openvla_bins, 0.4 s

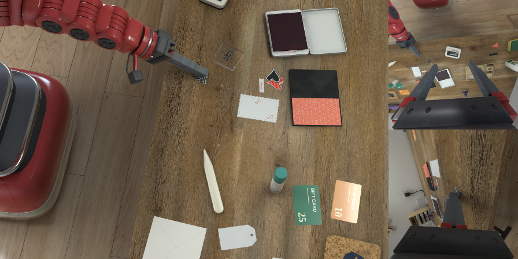R 16 -130 1454, 81 35 47, -53 10 84, 0. L 27 -468 1294, -1 41 91, 15 -90 41, 80. Camera 2037, 0 -41 -91

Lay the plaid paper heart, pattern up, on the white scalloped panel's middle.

117 127 128 128 128 128 1 128 128 128 128 128 128 255
